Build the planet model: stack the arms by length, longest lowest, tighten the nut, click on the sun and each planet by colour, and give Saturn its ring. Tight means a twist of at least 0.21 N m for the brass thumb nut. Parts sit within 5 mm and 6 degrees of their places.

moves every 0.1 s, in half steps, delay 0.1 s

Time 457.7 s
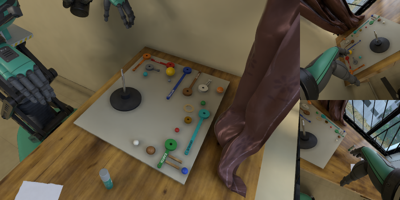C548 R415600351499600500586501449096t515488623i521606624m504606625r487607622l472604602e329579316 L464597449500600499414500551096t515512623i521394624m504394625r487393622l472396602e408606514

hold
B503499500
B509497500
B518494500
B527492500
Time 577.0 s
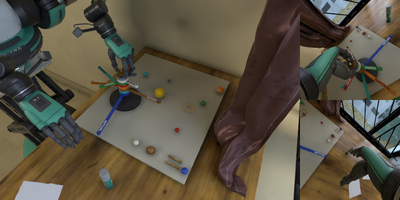C548 R436620329500600500586500450096t515488623i521606624m504606625r487607622l472604602e357618299 L472619395499600499410500543035t515478625i524429625m506429625r490459566l478461560e456562489

L500500500501426497500t500494500
L500500500502456499500i500505500m500504500
L501500502503480501500t500495500i500505500m500504500
L501498502t499500500i500505500m500504500
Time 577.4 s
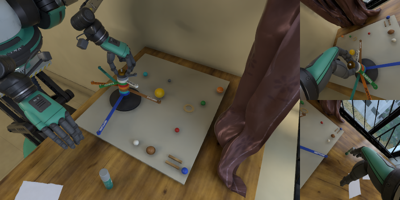C548 R436620329500600500586500450096t515488623i521606624m504606625r487607622l472604602e357618299 L472619394501600499400501498025t515474625i524434626m506433625r490459566l478461560e460558478

Li500501500m500504501
Lt500495499i499503499m500501500
L498500501500516500500t501487497i499506498m500503498r500500498l501500498e493500513
L498502501500558500500t501485496i499507498m500504497r500500497
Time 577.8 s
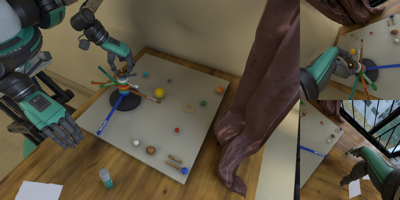C548 R436620329500600500586501450096t515488623i521606624m504606625r487607622l472604602e356617299 L472619395500600500400500498023t515474625i524435626m506435626r490459566l478461560e460558479

L498500501500596500500l501500497
L499500503500610500500t501486496i498507498m500505498r500500497
L500500500498606501500t501486496i498508498m500507498r500500497l501500498
L500498500498592501500t501484495i498510497m500508497l500500498
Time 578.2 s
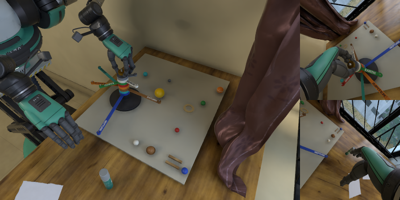C548 R436620329500600500586501450096t515488623i521606624m504606625r487607622l472604602e356617299 L472619395500600501420500560021t516471624i524435626m506434625r490459562l479461557e452567497

Re502500499 L500498500498584501500r500500497l500500498e477514532
L500500500498586501500l500500498
L500498500498590501500r499499497l500499498
L500498500500594500500
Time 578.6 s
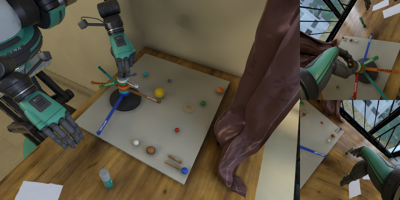C548 R436620329500600500586501450096t515488623i521606624m504606625r487607622l472604602e356617299 L472619395500600500471500596021t516471624i524436625m506435625r491460559l479460554e449569500

L500498500500598500500
L500498500500602500500t500483495r500499498l500499498e536486453
L500498500500608500500
L500498500500612500500
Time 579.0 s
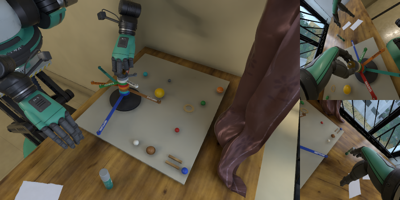C548 R436620329500600500586500450096t515488623i521606624m504606625r487607622l472604602e356618299 L472619395500600500541500591021t516471624i524435625m506435625r490458556l478459552e456567491

L500498500501614502500
L498498501501614502500e541494403
L498498501500614500500
L498498501502604499500e524488409
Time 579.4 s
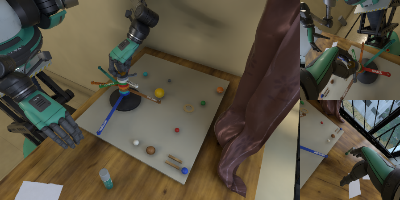C548 R436620329500600500586500450096t515488623i521606624m504606625r487607622l472604602e357617299 L472619395500600499595500533021t516471624i524435625m506435625r490458556l478459551e464567472

L498498501502590499500
L498498501502590499500
L498498501502600499500t499484495r500499500e508494431
L500498500502610499500e500470433
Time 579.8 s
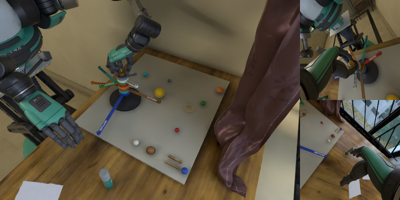C548 R436620329500600500586501450096t515488623i521606624m504606625r487607622l472604602e356617299 L472619394500600499594500465021t516471624i524436625m506435625r490458556l478459551e466565458

L498498501501614497500e492446440
L498496501501596497500t499493498i499505499m500503499
L498496501503566497500t501500500i499500500m500500501r500501500
L501498502504526499500t500501500i500499500m500499500
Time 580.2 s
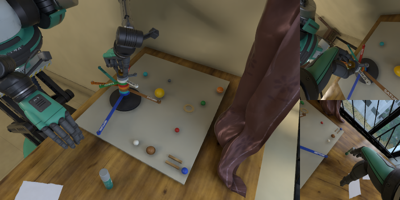C548 R436620329500600500586501450096t515488623i521606624m504606625r487607622l472604602e356617299 L472619394500600499548499412022t516472624i524435626m506435625r490457556l478459551e465559450

L501500502502490499500t499501500i500498500m500498500e499494496
L500500500501450497500t499502500i500498500m500498500
L500500500501416497500t500503500i500497500m500497500
L501500502500396500500t500504500i500495500m500496500r500502502l501502502e502510541
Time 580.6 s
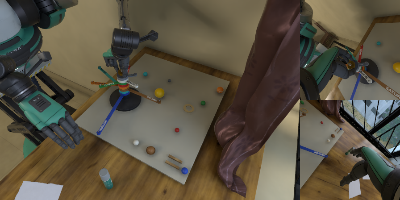C548 R436620328500600500586501450096t515488623i521606624m504606625r487607622l472604602e356617299 L472619394500600500562500422027t516474624i524432626m506432625r490458556l478459551e465559451

L501500502500388500500t499503500r500501506l501502505
L501498502499388498500t499502500i500498500r500501505l500502505e495504571
L499498503499388498500
L499498503499388498500m501499500r500499504l500500502e482502591
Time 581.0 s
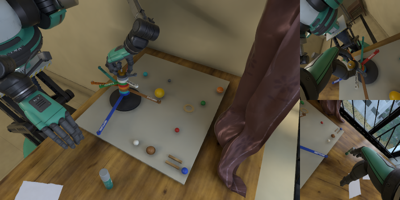C548 R436620329500600500586501450096t515488623i521606624m504606625r487607622l472604602e356617299 L472619394501600500600499490034t515478624i524428626m506429625r490460561l478461556e464561465

L499500503500388500500l501500502
L498500501498388501500e463506597
L498500501497388499500r500500502l500500502
L498498501499388498500
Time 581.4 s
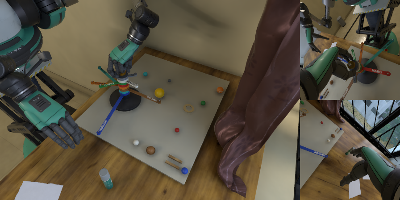C548 R436620329500600500586501450096t515488623i521606624m504606625r487607622l472604602e356617299 L472619394500600501575500566035t515478624i524428626m507428625r490459565l479461558e458562485

L499500503499388498500r500501501e451512580
L500498500497394499500
L497498499497404499500
L497498499499410498500
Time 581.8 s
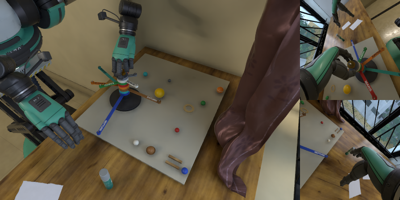C548 R436620329500600500586501450096t515488623i521606624m504606625r487607622l472604602e356617299 L472619395500600500506500600035t515478624i524428626m507428625r490460566l478461559e449564498

L497498499499410498500e491518518
L497498499500410500500e505522503
L500500500500406500500e518512484
L502500499500402500500
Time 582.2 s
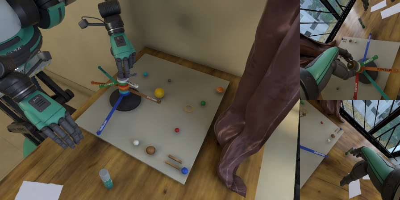C548 R436620329500600500586500450096t515488623i521606624m504606625r487607622l472604602e357618299 L472619395500600500445500583035t515478624i524428626m507428625r490460566l478461559e450567499

L502498499502396499500
L502498499502392499500
L499498498501402497500t500495500i499507500m500505500
L500500500501430497500
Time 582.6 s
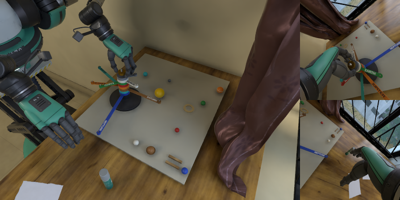C548 R436620329500600500586500450096t515488623i521606624m504606625r487607622l472604602e357618299 L472619395500600499403500523035t515478624i524428626m507428625r490460566l478461559e458561484

L500500500502458499500t500495500i500507500m500505500
Lt500501500i500507500m500505500
Lt500501500i500502500m500505500
Li500501499m500505500
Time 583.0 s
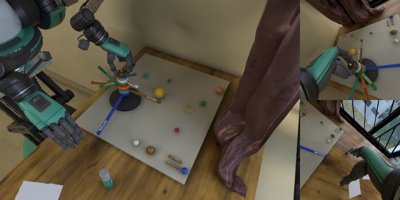C548 R436620329500600500586500450096t515488623i521606624m504606625r487607622l472604602e357618299 L472619395501600499400501497025t515475625i524436626m507434625r490460566l478461559e460560478

Lt501494499i499505498m500501499
L498500501502520499500t501488497i499509498m499503498r500500498l501499498
L498500501501562502500t502482495i499511497m499507496r500500497
L498500501501596502500t501487497i499509498m500505498l501499497
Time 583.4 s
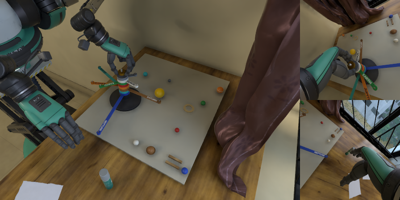C548 R436620328500600500586501450096t515488623i521606624m504606625r487607622l472604602e357618299 L472619395501600500400501502023t515474624i524437626m506436625r490460565l479461559e460560479

L497500503498610501500i498509497m500505498r500500497e448542596
L498500501497606499500t502486497i498511497m500506498r500500497l500500498
L498500501497592499500t501484496m500507498l500500498
L498500501498584501500i498512496r500500497l500500498
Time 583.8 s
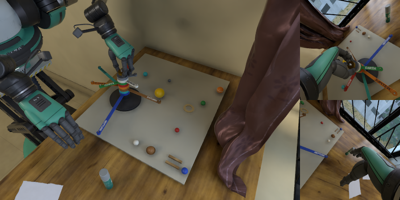C548 R436620329500600500586501450096t515488623i521606624m504606625r487607622l472604602e356617299 L472619394501600500433500574022t515473624i524437626m506436625r491460561l479460555e450569499

L499500503501586502500l500499498
L499500503501590502500t502484495m499507497r499499497l500499498
L501500502501594502500e516494485
L501500502499596503500l500499498
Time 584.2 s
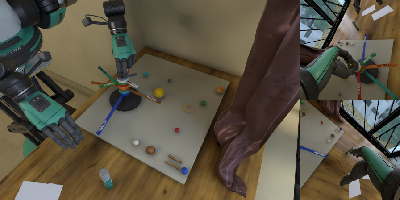C548 R436620328500600500586501450096t515488623i521606624m504606625r487607622l472604602e356617299 L472619394501600501490499599021t514473624i524437626m506436625r490459558l479459553e450570499

L501500502501602502500r500499499
L501500502501608502500
L500498500501612502500e548490418
L500498500501614502500i498513496r500499499
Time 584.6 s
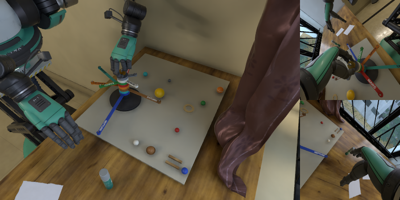C548 R436620329500600500586500450096t515488623i521606624m504606625r487607622l472604602e357618299 L472619395501600500552499585021t515472624i524436626m506436625r490459557l478458551e456569491

L501498502501614502500e541488402
L501498502501612502500
L500498500502602499500
L500498500502588499500e516492424
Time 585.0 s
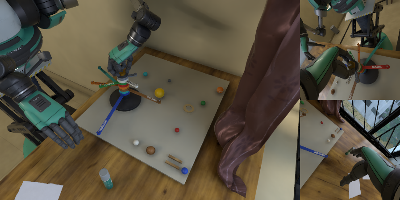C548 R436620328500600500586501450096t515488623i521606624m504606625r487607622l472604602e356617299 L472619395500600499599500512021t515473624i524436626m506436625r490458556l478458551e465568468

L500498500502590499500
L500498500502602499500e506486431
L500498500502610499500t501485496r500499499e498460434
L500498500502612499500t501487497i498511497m500505498e491444444
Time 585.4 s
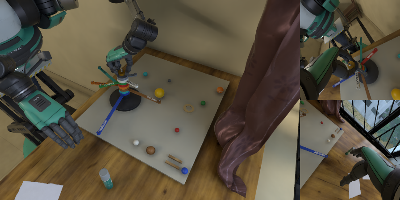C548 R436620329500600500586500450096t515488623i521606624m504606625r487607622l472604602e357617299 L472619395500600499584500445021t515473624i524437626m506437625r490458556l478458551e466563454

L500498500502590499500t500494499i499505499m500502499r499500500
L500498500502560499500t500500499i500499500m500499500r500501500e494478481
L500498500500522500500t500501500
L500500500500486500500t500501500i500499500m500498500
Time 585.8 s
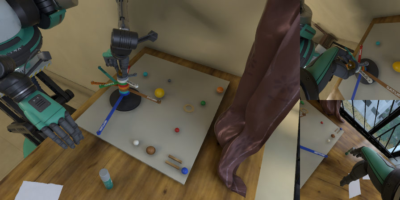C548 R436620329500600500586500450096t515488623i521606624m504606625r487607622l472604602e356617299 L472619395500600500542500409024t515474624i524435626m506435625r490458556l478458551e465558449

L500502500500446500500t500502500i500498500m500498500
L500500500501412497500t500503500i500496500m500496500e503508522
L501500502501394497500t500505500i500492499m500495500r500502503l500502504
L501498502500388500500t500502500i500495499m500495500r500501506l500501503e498508561
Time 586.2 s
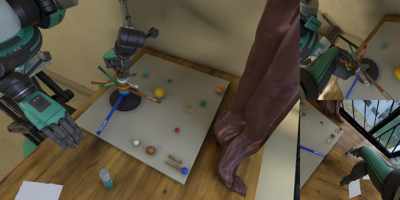C548 R436620328500600500586501450096t515488623i521606624m504606625r487607622l472604602e356617299 L472619394501600500577499437030t515477624i524432626m506432625r490458556l478458551e465560454

L501500502498388501500r500501505l501502506
L500498500498388501500e488504583
L498498501500388500500r500500502l500500503
L498498501499388498500r500500502l500500502e474502598
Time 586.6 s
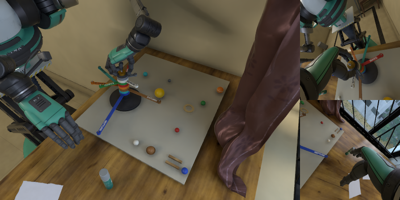C548 R436620329500600500586501450096t515488623i521606624m504606625r487607622l472604602e356617299 L472619394500600500599500513036t515479624i524428625m506428625r490460562l479461557e463561470

L498500501499388498500i499500500r500500502l500500502
L498498501497388499500r500500502e456506595
L498498501497388499500r500500502
L498498501497392499500r500500502
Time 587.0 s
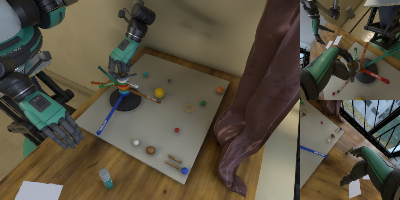C548 R436620329500600500586501450096t515488623i521606624m504606625r487607622l472604602e357618299 L472619395500600501559499581036t515479624i523428625m506428625r490460564l479461559e455562490

L498498501497398499500e458506559
L497498499497404499500
L497498499497410499500e478516530
L497500499500412500500e493524517
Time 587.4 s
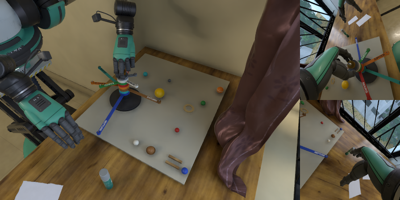C548 R436620329500600500586500450096t515488623i521606624m504606625r487607622l472604602e357618299 L472619395500600500490500599036t515479624i523428625m506428625r490460566l479461559e448565500

L500500500500410500500e505522503
L502498499500406500500e520510483
L500498500500402500500
L499498498502396499500
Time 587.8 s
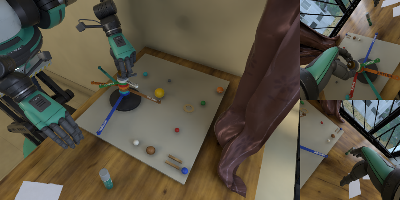C548 R436620329500600500586501450096t515488623i521606624m504606625r487607622l472604602e356617299 L472620395500600500438500578036t515479624i523428625m506428625r490460566l479461559e450567499

L501500497502392499500
L501500497501402497500t500496500i500504500m501504500
L500500500501430497500
L501498502502458499500t500496500i500504500m500504500
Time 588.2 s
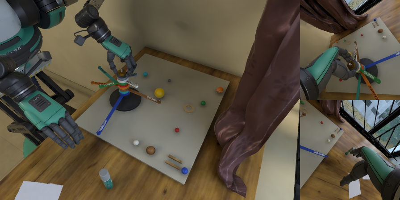C548 R436620328500600500586501450096t515488623i521606624m504606625r487607622l472604602e356617299 L472619394501600499400501510032t515477624i523430625m506430625r490460566l479461559e460561481

Lt500497500i500504500m500505500
Lt500497500i500504500
L498500501502500499500t500502500i500504500m500505500
Li500505500m500499500
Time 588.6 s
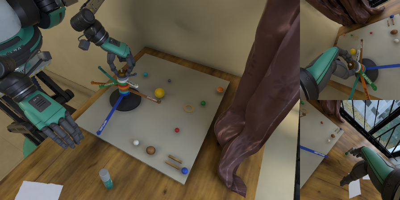C548 R436620329500600500586500450096t515488623i521606624m504606625r487607622l472604602e356617299 L472619395501600499400500497025t515474624i523434625m507435625r490460566l479461559e461561478

Lt500495499i500502499m500502499
L498500501501520502500t501487498i499504499m500505498r500500497l500500498
L498500501501562502500t501484497i499506498m499507498l501500497e474516565
L498500501500598500500t501490498i499505498m499506498r500500497
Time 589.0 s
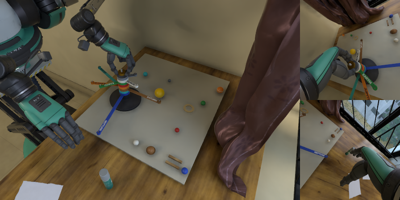C548 R436620328500600500586501450096t515488623i521606624m504606625r487607622l472604602e356617299 L472619395500600500400500508022t515473624i523435625m506435625r490460564l479461558e459562484

L498500501498612501500t500489497i499507498m500507498r500500497l501499498
L501500502498606501500t500487496i499508498m500508497l500500498
L500500500498590501500t500486496i499509498m500509497r500500497l500500498
L500500500498582501500t500485496r500500497l500500498e480512529
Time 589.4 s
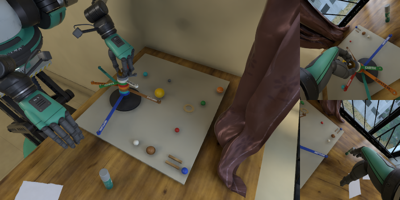C548 R436620329500600500586501450096t515488623i521606624m504606625r487607622l472604602e357618299 L472620395500600501433500574021t516472624i523436625m506436625r490460561l479460555e450569499

L500500500498586501500l500499498
L501500502498592501500r500499497l500499498
L501500502500594500500
L500500500500596500500
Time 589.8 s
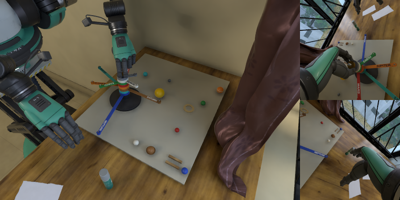C548 R436620329500600500586500450096t515488623i521606624m504606625r487607622l472604602e356617299 L472619395500600500490500599021t516472624i523436625m506436625r491459558l479459553e450570499

L500500500500602500500t499485496r499499499l500499499e536490453
L501500502500610500500
L500500500501614502500
L500500500501614502500r500498499l500500499e547494408
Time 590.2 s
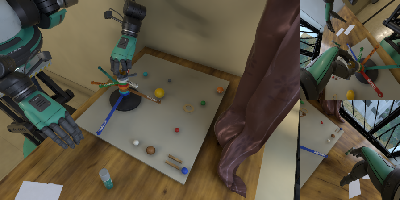C548 R436620329500600500586500450096t515488623i521606624m504606625r487607622l472604602e357618299 L472619395501600500560500580021t516472624i524436625m506436625r490458556l478458552e458569486

L500500500501614502500
L500498500502612499500e532490402
L500498500502602499500
L500498500502590499500
